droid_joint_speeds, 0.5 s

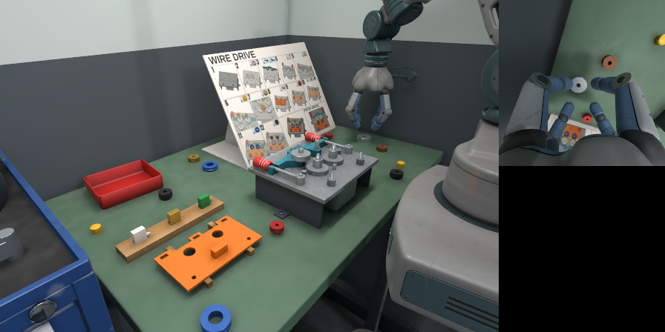R joints 94 -58 25 106 0 49 -96, 358 -388 62, -1 1 -100, 50 87 0, 50, tips 0 -35 157, 35 0 157, 0 35 157, -35 0 157. Torso joints 573. Base. Camera 133 524 364, 52 -72 -45, -82 -58 -1

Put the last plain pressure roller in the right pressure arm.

[0.00, 0.03, 0.04, -0.02, -0.01, -0.03, 0.00, 0.69, 0.000, 0.000, 0.000, 0.000, 0.000, 0.000, 0.000, 0.000, 0.000, 0.000, 0.000, 0.000, 0.000, 0.000, 0.000, 0.000]
